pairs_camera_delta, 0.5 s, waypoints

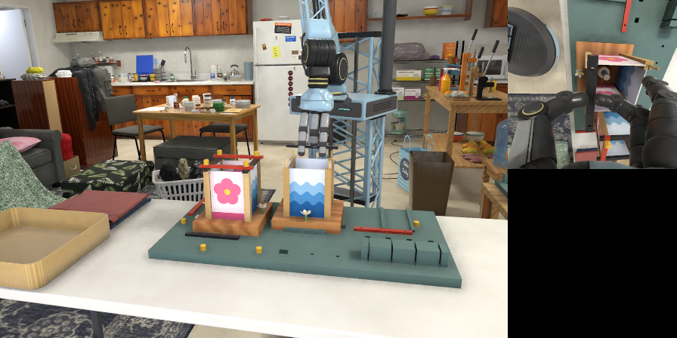R 191 -73 1316, -1 98 21, -24 20 -95, 8, tips 0 -19 158, 30 94 176, 0 12 161, -30 94 176. Base. Camera 542, -3 -96 -27

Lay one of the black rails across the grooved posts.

position x=+0 y=+4 z=+2 rotation rx=+0.3 ry=+0.0 rz=+0.0 grip=-8 thumb thumb_x=+0 thumb_y=+6 thumb_z=-3 index index_x=+0 index_y=+1 index_z=+0 middle middle_x=+0 middle_y=-10 middle_z=-5 ring ring_x=+0 ring_y=+1 ring_z=+0 | base forward=+0 left=+0 turn_left=+0.0
